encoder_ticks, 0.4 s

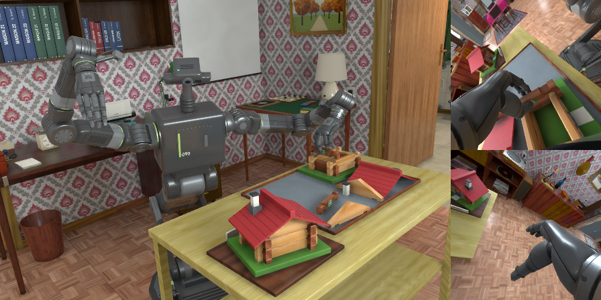R joints 139 60 -66 87 -91 115 -153, 432 -373 1208, 0 0 -100, 100 0 0, 96, tips 15 -12 123, 21 106 124, 4 106 125, -13 107 122, -28 104 102. L joints 0 76 43 95 116 -111 -65, 333 485 923, 0 0 -100, -23 97 0, 13, tips 15 -31 124, 24 -59 126, 6 -59 125, -10 -43 56, -22 -42 51. Torso joints 163. Base. Camera 1613 -444 1445, -89 34 -31, 38 92 -7
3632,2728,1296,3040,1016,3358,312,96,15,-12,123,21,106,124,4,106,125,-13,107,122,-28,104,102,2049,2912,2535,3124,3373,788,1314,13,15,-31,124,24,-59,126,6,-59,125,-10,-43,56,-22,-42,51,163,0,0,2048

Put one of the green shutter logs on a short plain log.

3632,2728,1296,3040,1016,3358,312,96,15,-12,123,21,106,124,4,106,125,-13,107,122,-28,104,102,2045,2910,2513,3112,3384,794,1303,0,16,-43,120,23,-52,123,6,-53,122,-11,-42,56,-21,-41,52,163,0,0,2048
